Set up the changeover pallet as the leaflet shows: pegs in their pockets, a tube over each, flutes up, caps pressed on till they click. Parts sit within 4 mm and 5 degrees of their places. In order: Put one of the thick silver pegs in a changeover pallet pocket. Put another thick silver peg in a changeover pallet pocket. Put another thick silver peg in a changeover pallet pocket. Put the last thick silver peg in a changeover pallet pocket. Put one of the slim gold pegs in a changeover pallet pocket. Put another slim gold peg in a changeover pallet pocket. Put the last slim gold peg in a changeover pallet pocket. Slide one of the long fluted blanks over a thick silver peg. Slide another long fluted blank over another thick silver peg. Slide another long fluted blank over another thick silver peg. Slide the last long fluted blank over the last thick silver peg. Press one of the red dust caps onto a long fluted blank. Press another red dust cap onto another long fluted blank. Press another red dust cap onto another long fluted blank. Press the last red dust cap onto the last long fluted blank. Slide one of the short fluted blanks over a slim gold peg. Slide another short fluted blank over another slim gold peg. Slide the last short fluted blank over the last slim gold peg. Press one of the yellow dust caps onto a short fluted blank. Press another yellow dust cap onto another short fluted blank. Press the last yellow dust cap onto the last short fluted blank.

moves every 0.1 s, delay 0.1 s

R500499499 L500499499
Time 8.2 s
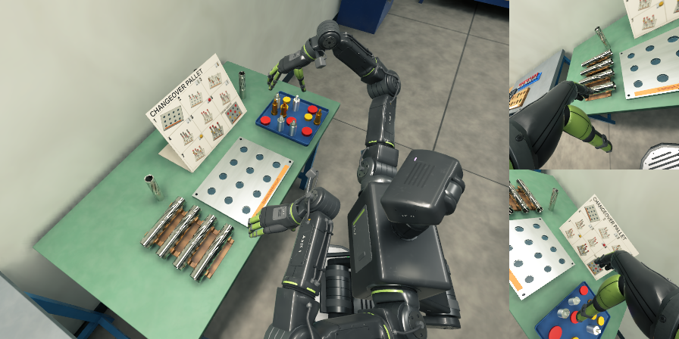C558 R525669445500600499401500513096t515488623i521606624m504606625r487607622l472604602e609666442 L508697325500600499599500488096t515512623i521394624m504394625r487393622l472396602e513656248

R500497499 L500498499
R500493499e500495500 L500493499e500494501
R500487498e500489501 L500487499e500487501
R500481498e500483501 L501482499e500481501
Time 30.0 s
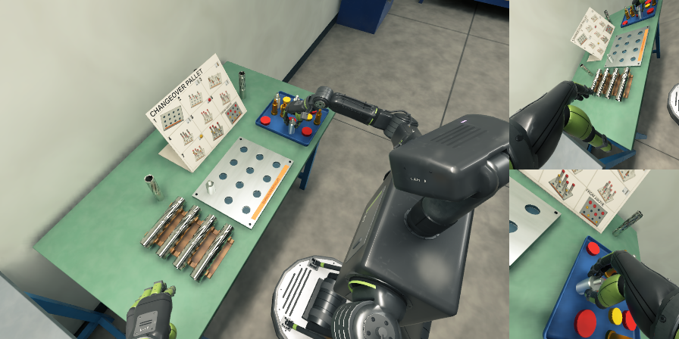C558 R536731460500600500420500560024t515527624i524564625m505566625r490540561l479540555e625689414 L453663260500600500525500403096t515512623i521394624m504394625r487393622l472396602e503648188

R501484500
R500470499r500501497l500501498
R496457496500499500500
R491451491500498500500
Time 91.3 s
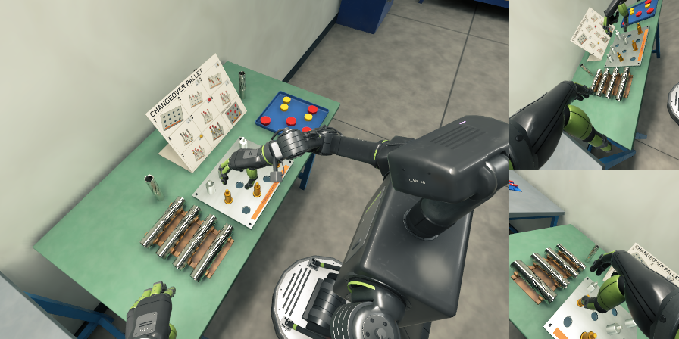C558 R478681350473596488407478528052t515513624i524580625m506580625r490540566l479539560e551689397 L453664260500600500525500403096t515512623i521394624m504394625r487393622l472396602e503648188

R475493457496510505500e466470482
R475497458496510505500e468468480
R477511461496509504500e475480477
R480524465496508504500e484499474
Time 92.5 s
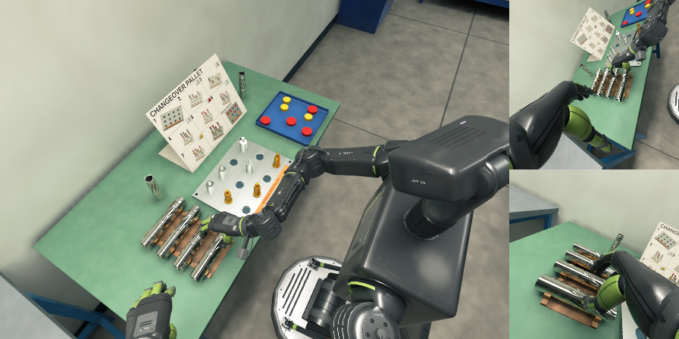C558 R462723323462591487417472549052t515513624i524580625m506580625r490540566l479539560e544696381 L453663260500600500525500403096t515512623i521394624m504394625r487393622l472396602e503648188

R501516501e504507497
R501505501e500502498
hold
R502498500
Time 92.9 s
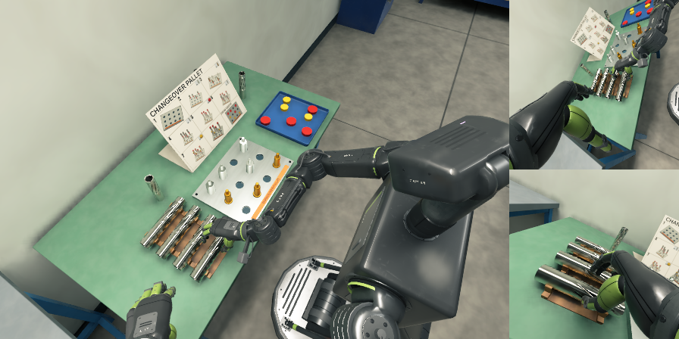C558 R462727324462591487417472549052t515513624i524580625m506580625r490540566l479539560e546698381 L453664260500600500525500403096t515512623i521394624m504394625r487393622l472396602e503648188

R502499500
R501509501500501500500
R500520502
R501524502499501500500
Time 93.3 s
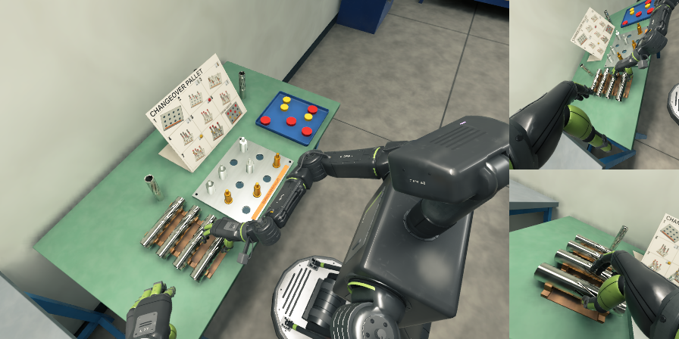C558 R461732324462591487418472549052t515513624i524580625m506580625r490540566l479539560e547700380 L453664260500600500526500403096t515512623i521394624m504394625r487393622l472396602e503648188

R502522501
R502514500
R501504500
hold
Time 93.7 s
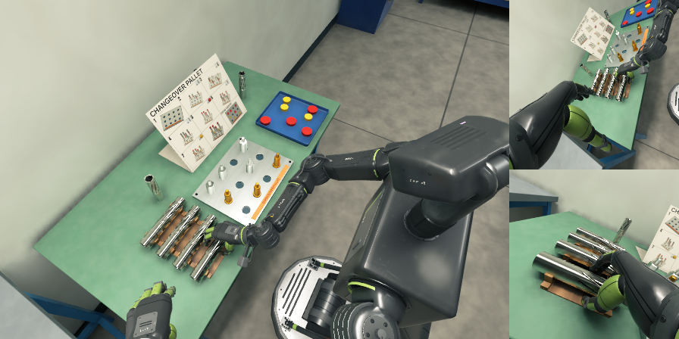C558 R461738324461591487418472550052t515513624i524580625m506580625r490540565l479539560e549702379 L453663260500600500525500403096t515512623i521394624m504394625r487393622l472396602e503648188

hold
Rt500505500i500495500m500495500
hold
Rt500505500i500495500m500495500
Rt500504500i500495500m500495500
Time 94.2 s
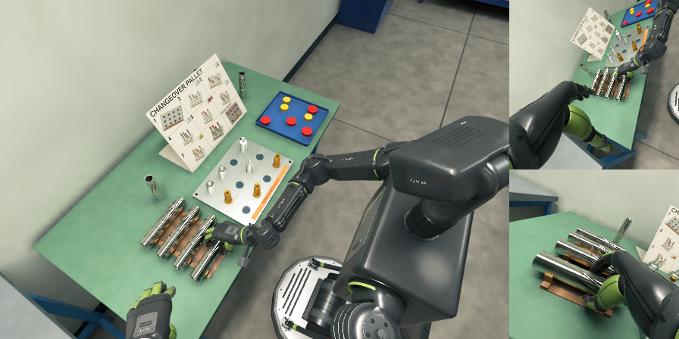C558 R461738324461591487418472550043t515518624i524575625m506576625r490540565l479539560e548702379 L453664260500600500525500403096t515512623i521394624m504394625r487393622l472396602e503648188

Rt500504500i500495500m500495500
Rt500504500i500495500m500495500
Rt499500500i499500500m500499500
Rt500512498i499494499m500495498r499500500l500500499
Rt502525493i498488497m500489496r500500498l501500497
Rt503535488i498482495m499484494r500500497
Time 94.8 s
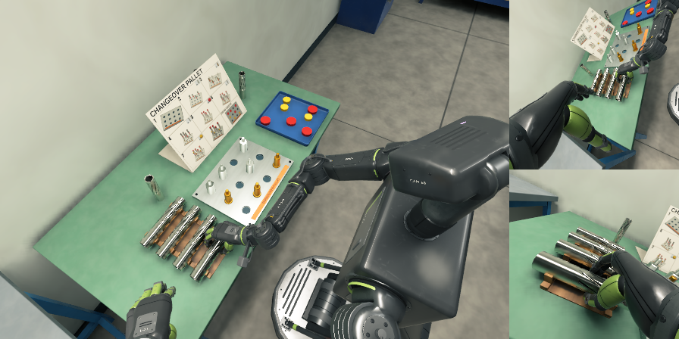C558 R461738324461591487418472550035t515521624i524572625m506571625r490540564l479539558e548702379 L453664260500600500525500403096t515512623i521394624m504394625r487393622l472396602e503648188

Rr500500497l501501497
Rt504535488i498482495m499483494r500500497l501501497
hold
Rt504534488i498481495r500501497l500500498
Rl500500498
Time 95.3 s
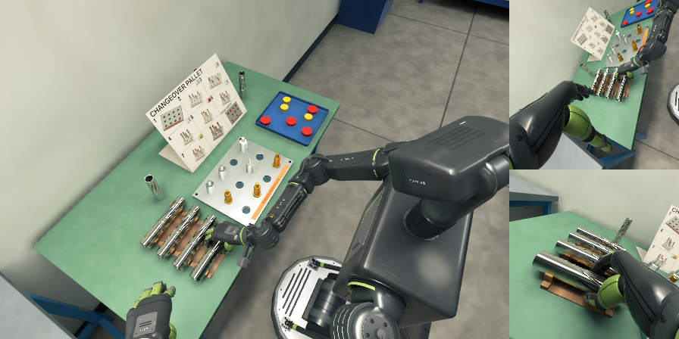C558 R461738324461591487418472550033t515523624i523571625m505570625r490541560l479540554e549702379 L453664260500600500525500403096t515512623i521394624m504394625r487393622l472396602e503648188

hold
R502498500m500484494r500501497l500501498
R502487500e495493502
R502471500e491488504
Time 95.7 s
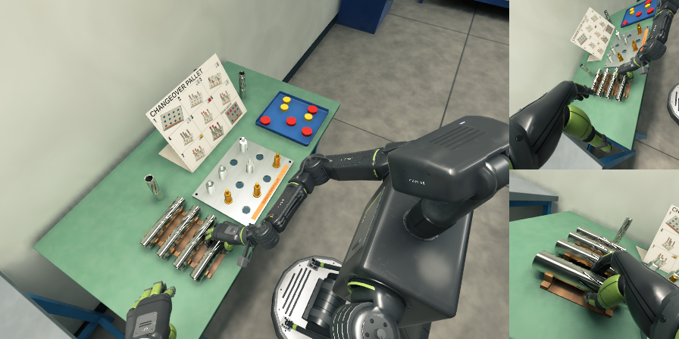C558 R461737324462592487418473550033t515522624i523571625m506570625r490542557l479541552e548701379 L453664260500600500526500403096t515512623i521394624m504394625r487393622l472396602e503648188

R501453500500500501500e488483505
R501443501i498482495r500501499l500501499e486480505
R501439503501500500500e484477505
R502441507503499499500e485475506
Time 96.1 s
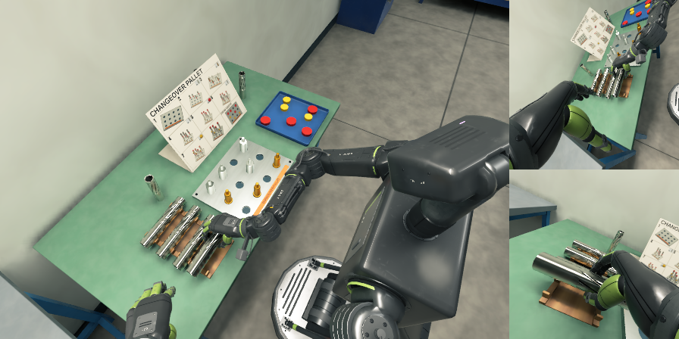C558 R462716325462592488418472550033t515522624i523570625m506569625r490543556l478542551e543693382 L453664260500600500525500403096t515512623i521394624m504394625r487393622l472396602e503648188

R504446516506498499500e488472511
R506451525509498498500e491469516
R508464535513497496500e498471522
R509477541516495495500e504475525
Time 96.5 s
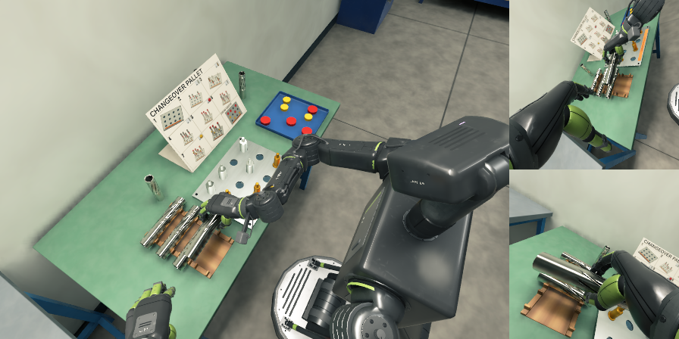C558 R464696335466594499415469543033t515522624i523570625m506569625r490543556l478542551e539681389 L453664260500600500525500403096t515512623i521394624m504394625r487393622l472396602e503648188

R509487544517495495500e509478527
R510492543518496495500
R510493542518496495500
R510494541518495494500
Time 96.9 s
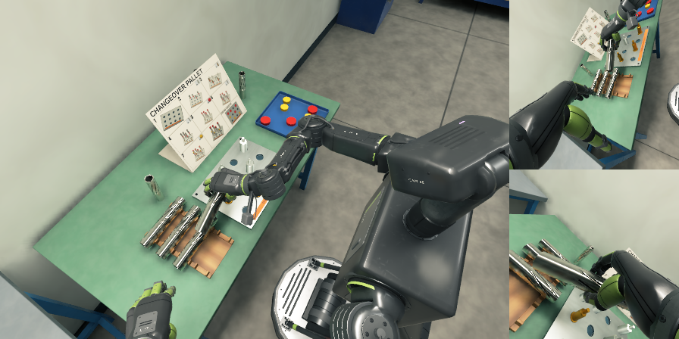C558 R468693355473593523410467528033t515522624i523570625m506569625r490543556l478542551e545673400 L453664260500600500525500403096t515512623i521394624m504394625r487393622l472396602e503648188

R509494540517495494500
R509494540517496495500e515483520
R510495540518496495500e516483519
R510495540518496495500e517484518
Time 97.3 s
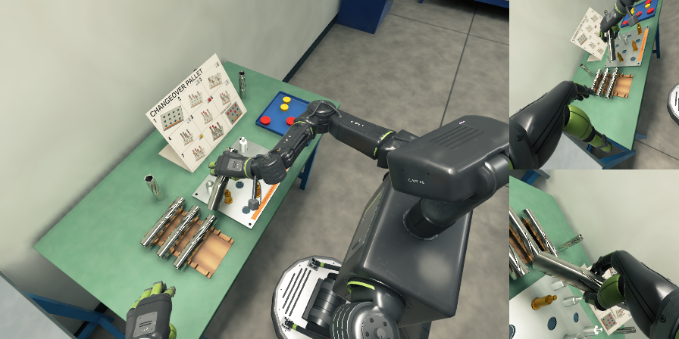C558 R471691373478586546406470513033t516522624i523570625m506569625r490543556l478542551e552666410 L453664260500600500526500403096t515512623i521394624m504394625r487393622l472396602e503648188

R509495540517495495500
R510495540517495495500
R510495540517496495500
R510496540517496495500
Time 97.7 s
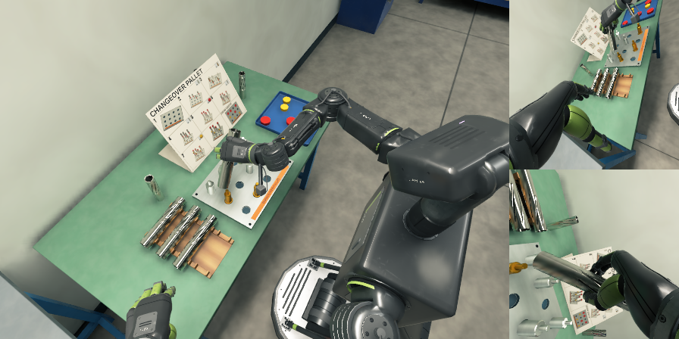C558 R475690392481573566403476499032t516522624i523571625m506569625r490543556l478542551e561661417 L453664260500600500525500403096t515512623i521394624m504394625r487393622l472396602e503648188

R510496541517495495500e522489513
R511496541518495495500t501535487i499482495m500486494e525488514
R511495542518496495500e524490512
R511496543517496495500e524493510
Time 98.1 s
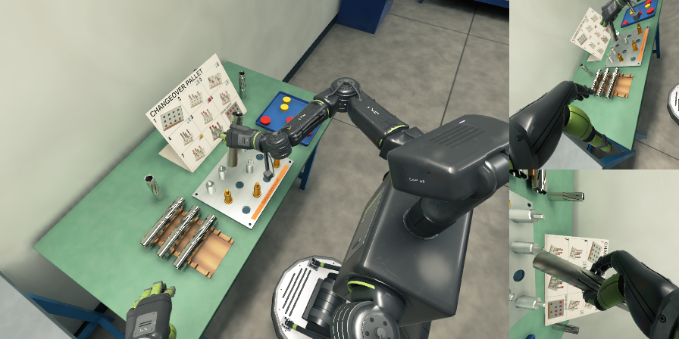C558 R479688411481554582402486487032t516522624i524570625m507569625r490543556l478542551e571657423 L453664260500600500525500403096t515512623i521394624m504394625r487393622l472396602e503648188

R511496545517495495500e527493510
R511497544517495495500
R510504536513497496500
R507510524509498497500
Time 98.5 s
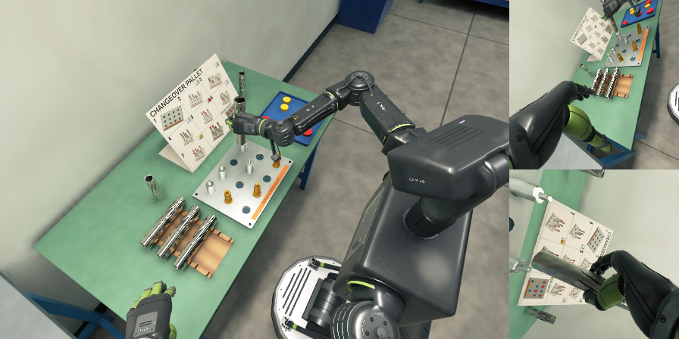C558 R483688430479535591402498479032t516522624i525570625m507569625r490543556l478542551e582655426 L453663260500600500526500403096t515512623i521394624m504394625r487393622l472396602e503648188

R504508511
hold
hold
R501497499500500500500
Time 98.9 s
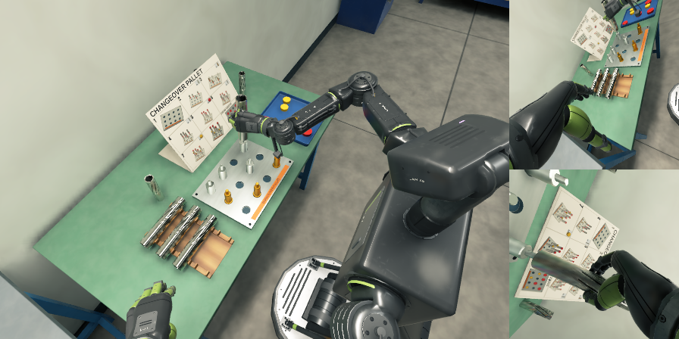C558 R483690433479532593402500478032t516523624i525570625m507569625r490543556l478542551e584656427 L453664260500600500526500403096t515512623i521394624m504394625r487393622l472396602e503648188

hold
R501499500
R501503500
R500508500
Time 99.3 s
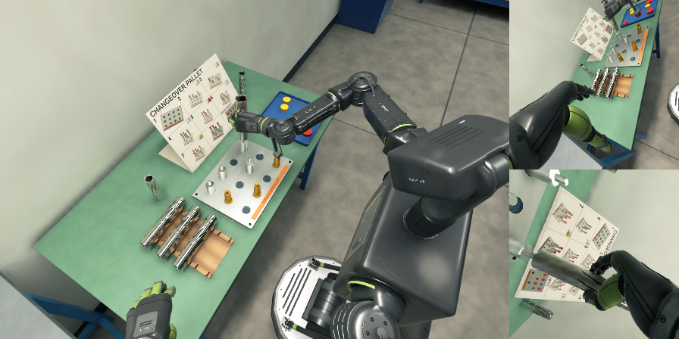C558 R483691433479531593402500478032t516523624i525570625m507569625r490543556l478542551e583657427 L453663260500600500525500403096t515512623i521394624m504394625r487393622l472396602e503648188

R500511500
R501509499
R502504500
R502500500
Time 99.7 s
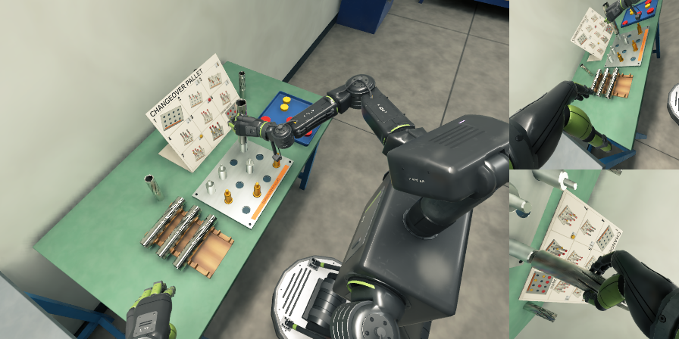C558 R483695433479531593402500478032t516523624i525570625m507569625r490543556l478542551e583659426 L453664260500600500525500403096t515512623i521394624m504394625r487393622l472396602e503648188

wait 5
R502497500
hold
hold
hold
R501499500
R501501500
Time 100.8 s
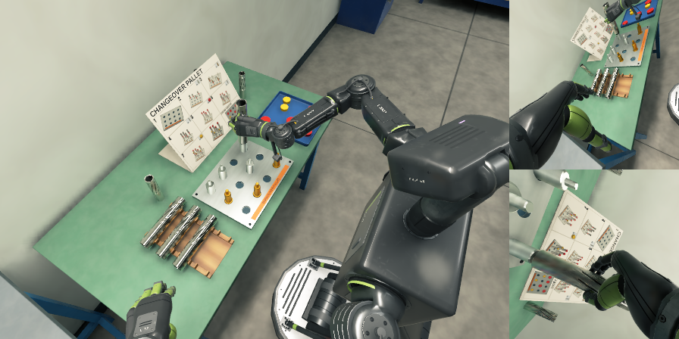C558 R483695433479531593402500478032t516523624i525570625m507569625r490543556l478542551e583659426 L453664260500600500526500403096t515512623i521394624m504394625r487393622l472396602e503648188

R501503500
R502504499
R502504499
R502503499
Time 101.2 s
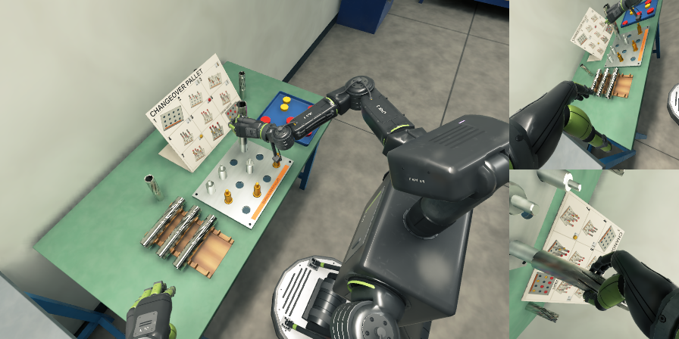C558 R483698433479531593402500478032t516523624i525570625m507569625r490543556l478542551e583660426 L453664260500600500525500403096t515512623i521394624m504394625r487393622l472396602e503648188

R501502500
hold
hold
hold
R502506499
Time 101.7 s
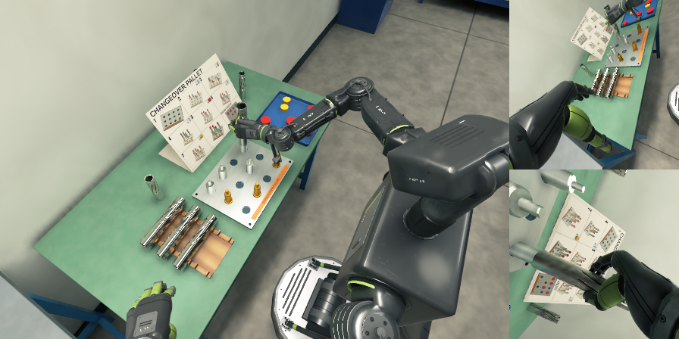C558 R483699433479531593402500478032t516523624i525570625m507569625r490543556l478542551e583661426 L453664260500600500525500403096t515512623i521394624m504394625r487393622l472396602e503648188

R502514499e496506498
R502519500e496506498
R501519500
R501515499
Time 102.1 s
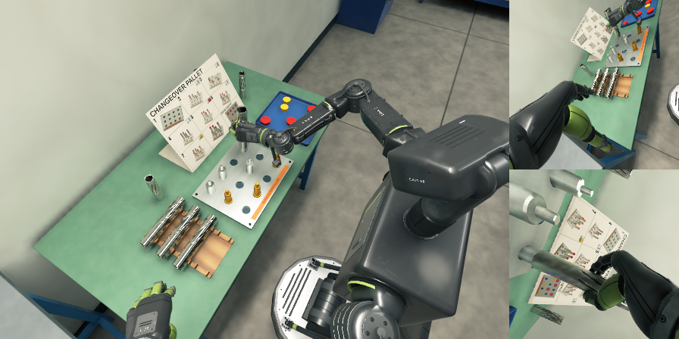C558 R483706433479531593402500478032t516523624i525570625m507569625r490543556l478542551e581664425 L453663260500600500525500403096t515512623i521394624m504394625r487393622l472396602e503648188

R502510499
R502506500
R502505500
R501502499
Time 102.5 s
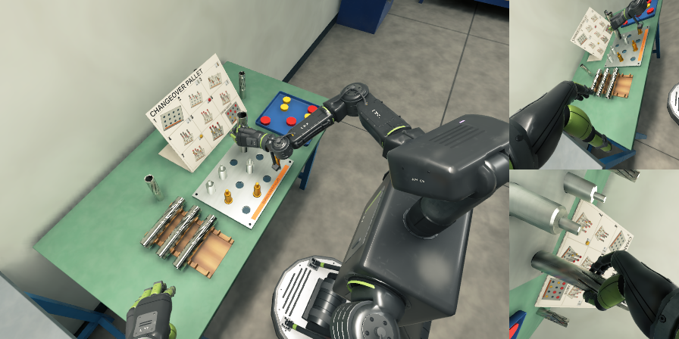C558 R483711433479531593402500478032t516523624i525570625m507569625r490543556l478542551e581666425 L453664260500600500525500403096t515512623i521394624m504394625r487393622l472396602e503648188

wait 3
Rt501518496i499491498m499493498
R501499500t501500500i500499500m500499500
Rt500498500i500502500m500502500
Rt500497500i500504500m501504500
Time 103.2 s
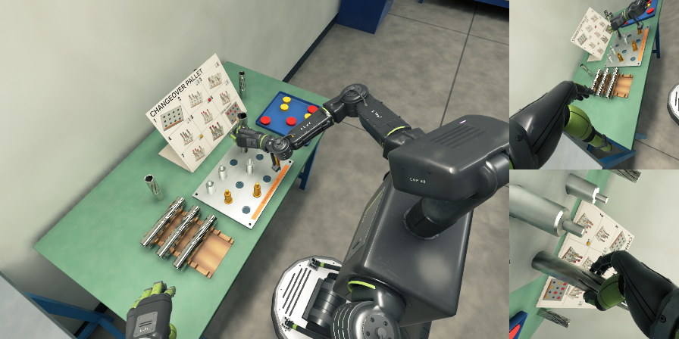C558 R483711433479531593402500478035t516520625i525571625m506570625r490543556l478542551e581666425 L453664260500600500526500403096t515512623i521394624m504394625r487393622l472396602e503648188

Rt500491500i500511500m500511500r500499502l500499501
Ri499509500r500496504l501498505
Rt500494500i499505500m499506500r500499505l500499504
R502490500t499499500r500499503l501498504
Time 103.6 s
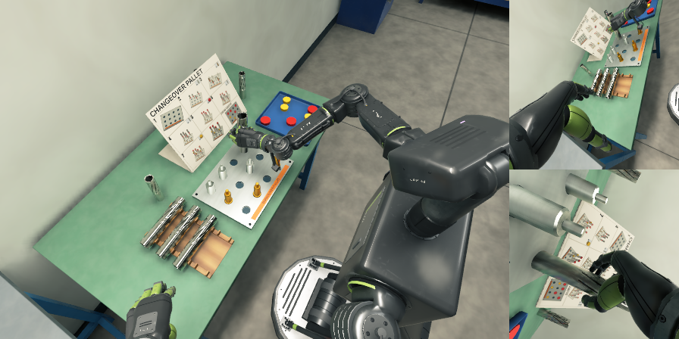C558 R483711433479531593402500478053t516512625i524581625m507580625r490541558l478540553e581666425 L453664260500600500526500403096t515512623i521394624m504394625r487393622l472396602e503648188

R502477501t499501500r500501505l500499504
R501463501l501499504e503481504
R501452501t500501500e505474505
R501446498499500501500r500500502
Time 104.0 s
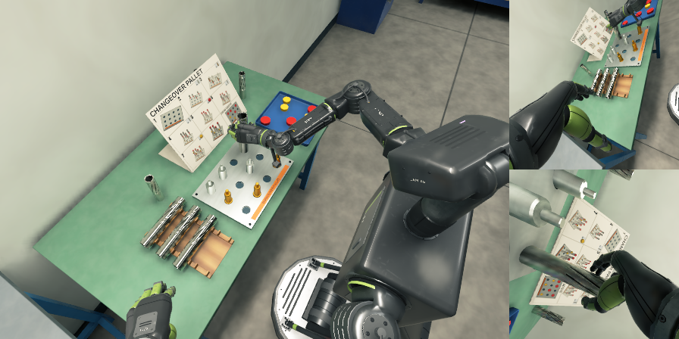C558 R483700433479531593403500478053t515513625i524581625m506580625r490541564l479539558e582659426 L453664260500600500525500403096t515512623i521394624m504394625r487393622l472396602e503648188

R501446494497501501500l500500501
R500456483493502502500r500499501
R499469469488503504500
R499485460485504505500r500499501e480493495
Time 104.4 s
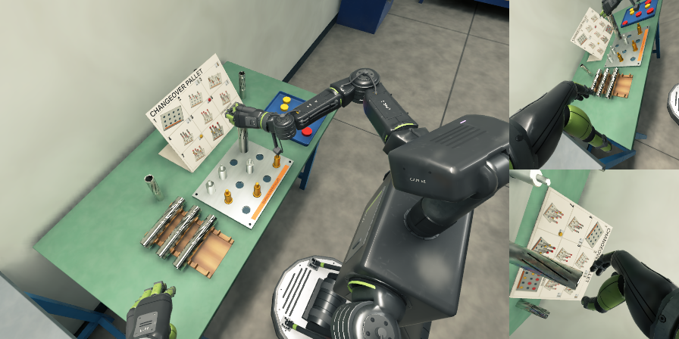C558 R483679427479538590402496479053t515513625i524581625m506580625r490541565l479539560e581652426 L453663260500600500525500403096t515512623i521394624m504394625r487393622l472396602e503648188

R499496458484505505500
R499502458483505505500
R500505458482505505500
R499504459483505505500
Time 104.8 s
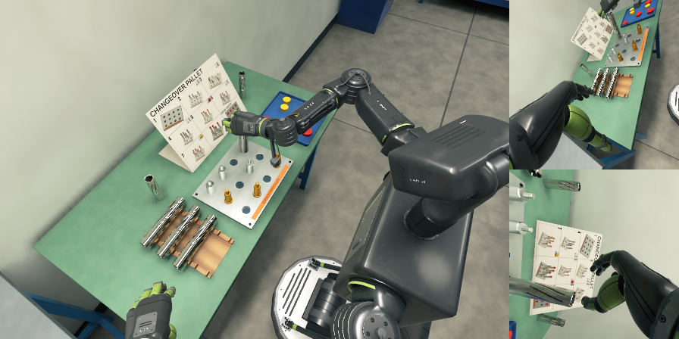C558 R482679408481558579402484489053t515513625i524581625m506580625r490540566l479539560e571653423 L453664260500600500525500403096t515512623i521394624m504394625r487393622l472396602e503648188

R497504459483505505500e474505488
R495505459483504505500
R493505460483504505500
R491505462483504505500
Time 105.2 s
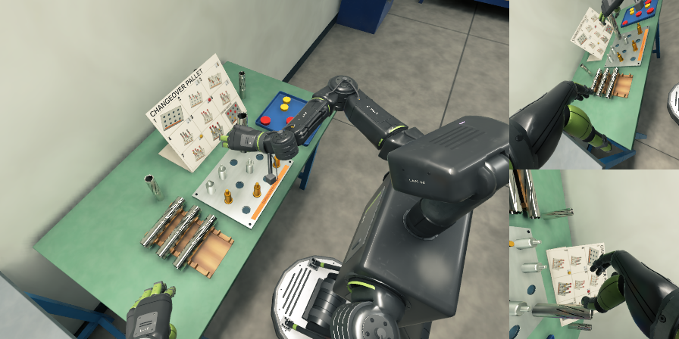C558 R480682389481575563403475500053t515513625i524581625m506580625r490540566l479539560e560656417 L453664260500600500526500403096t515512623i521394624m504394625r487393622l472396602e503649188

R489505463483505505500
R487505463482505506500e476512480
R485505463482504506500e479513481
R482505465483504506500e479513479
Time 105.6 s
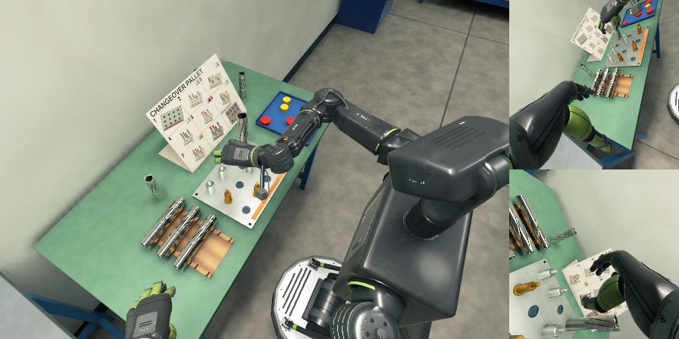C558 R474685372478588542406469515053t515513625i524581625m506580625r490540566l479539560e550662409 L453663260500600500525500403096t515512623i521394624m504394625r487393622l472396602e503648188

R480506466483504505500
R478505467483504505500
R477505468483504506500
R476505468483504506500
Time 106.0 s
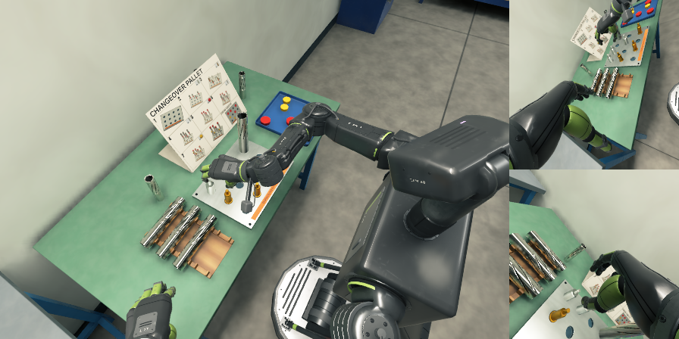C558 R464689356473594520410468529053t515513625i524581625m506580625r490540566l479539560e542669399 L453664260500600500526500403096t515512623i521394624m504394625r487393622l472396602e503648188

R475507469483505506500e485513475
R476513470484504506500
R477523470484504506500
R482534475486503504500
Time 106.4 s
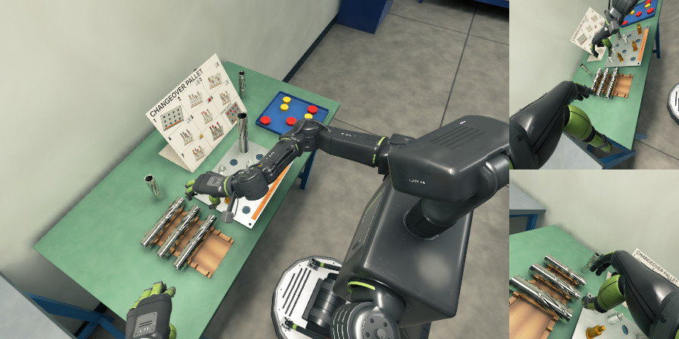C558 R452694341466594498415470543053t515513625i524581625m506580625r490540566l479539560e537677388 L453664260500600500526500403096t515512623i521394624m504394625r487393622l472396602e503648188

R488544482490502503500
R493549490495501503500e506525488
R498551495498501502500e508522491
R501546498e508520492
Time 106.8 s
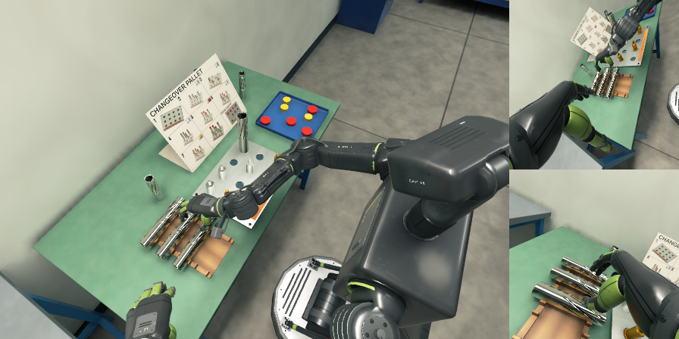C558 R446714334462592488417472549053t515513625i524581625m506580625r490540566l479539560e539688382 L453664260500600500525500403096t515512623i521394624m504394625r487393622l472396602e503648188

R502535500
R502521501
hold
hold
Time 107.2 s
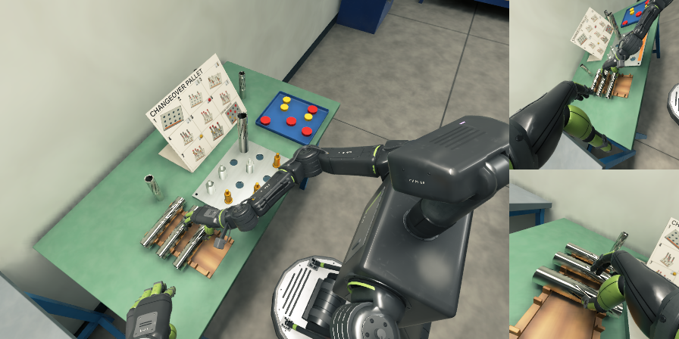C558 R446727333462592488418472549053t515513625i524581625m506580625r490540566l479539560e542693381 L453664260500600500525500403096t515512623i521394624m504394625r487393622l472396602e503648188

hold
R501499501
R501502500
R502512500499500500500
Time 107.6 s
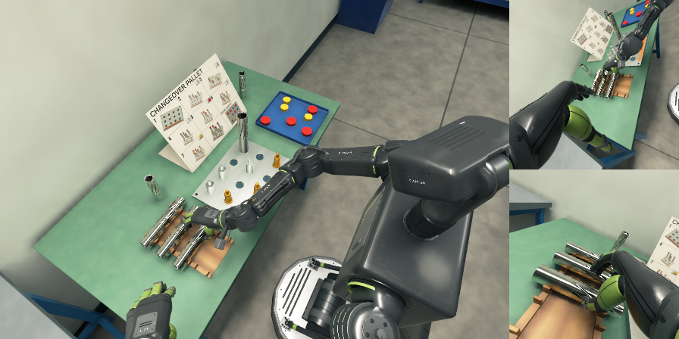C558 R446728333462592488418472549053t515513625i524581625m506580625r490540566l479539560e542693380 L453664260500600500526500403096t515512623i521394624m504394625r487393622l472396602e503648188

R502521500
R502524501
R502521500500500501500e503507495
R502511500
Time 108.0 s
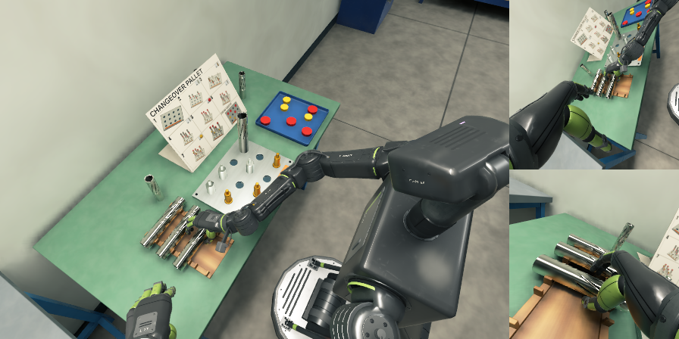C558 R446737333461591487418472550053t515513625i524581625m506580625r490540566l479539560e544697379 L453664260500600500526500403096t515512623i521394624m504394625r487393622l472396602e503648188

hold
hold
Rt500501500i500499500m500499500
Rt500505500i500495500m500495500
R502502500
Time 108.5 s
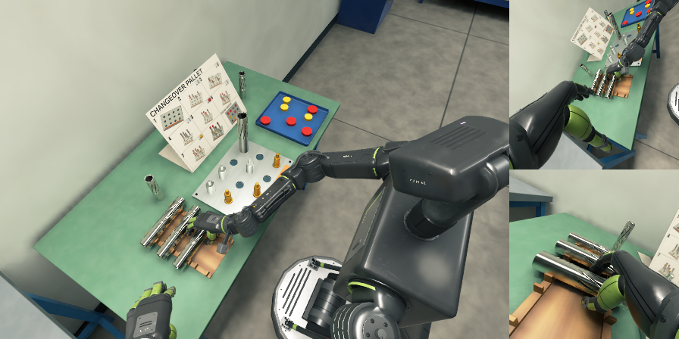C558 R446738333461591487418472549050t515514625i524579625m506579625r490540565l479539560e544697379 L453664260500600500525500403096t515512623i521394624m504394625r487393622l472396602e503648188

Rt500505500i500495500m500495500
Rt500505500i500495500m500495500
Ri500495500m500495500
Rt500504500i500495500m500495500
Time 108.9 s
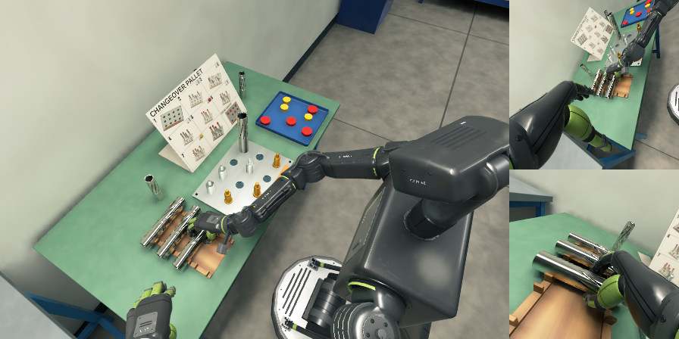C558 R446738333461591488418472549038t515520625i524573626m506572626r490540565l479539560e544697379 L453664260500600500525500403096t515512623i521394624m504394625r487393622l472396602e503648188

Rt500501500i500499500m500499500
Rt501515497i499493499m500494498r500500499l500500499
R502502500t502528491i498486496m500488495r500500497l501500497
Rt503535487i498482495m500483493
Rr500500497l501501497
Rt504535487i498482495m499483494r500500497l501500497
Rl500500498
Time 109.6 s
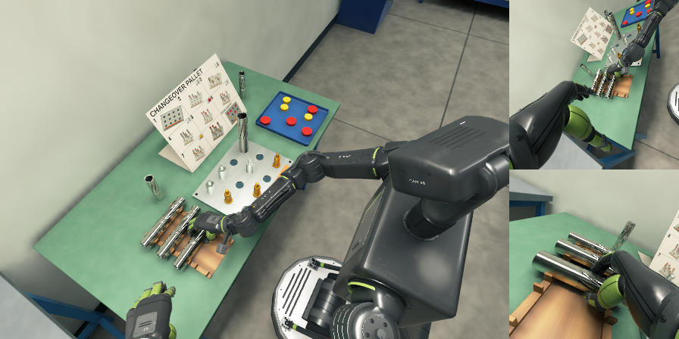C558 R446738333461591488418472549033t515522624i524571625m507570624r490541561l479539556e544697378 L453664260500600500525500403096t515512623i521394624m504394625r487393622l472396602e503648188

Rr500501497l500500498
hold
Rt504534488r499501497l500501498
R502491500
